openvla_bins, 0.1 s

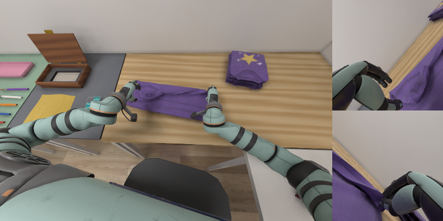R 215 -85 617, 19 -19 96, 15 -96 -22, 0, tips 14 37 102, 17 49 105, 5 49 105. L -130 -74 548, 14 7 99, -21 98 -4, 36, tips 13 -15 104, 17 -64 105, 3 -64 105. Base. Head 15 52. Camera 537, -4 -48 -88

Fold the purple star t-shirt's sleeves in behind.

128 129 128 122 126 129 0 127 115 133 128 137 131 128 134 130 128 128 128 128 128 128 114 128 128 128 128 128 128 128 128 128 128 128 128 128 128
